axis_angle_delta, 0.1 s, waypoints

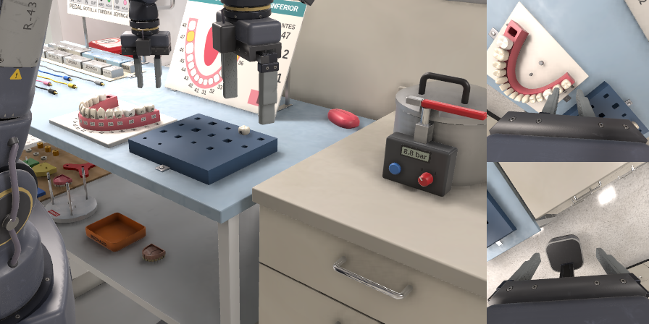R 443 -139 253, 0 0 -100, -12 -99 -1, 110. L 542 463 112, 0 0 -100, 84 -54 0, 33. Base. Camera 34 -781 511, 48 77 -42, 85 -53 -1

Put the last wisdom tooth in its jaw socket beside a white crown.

right position: 0.0 0.0 0.0; rotation: -0.21 0.25 0.94 0.7
left position: 5.5 -11.0 0.0; rotation: -0.01 0.00 1.00 24.2; gripper: 3.4
base: 0.0 0.0 0.0
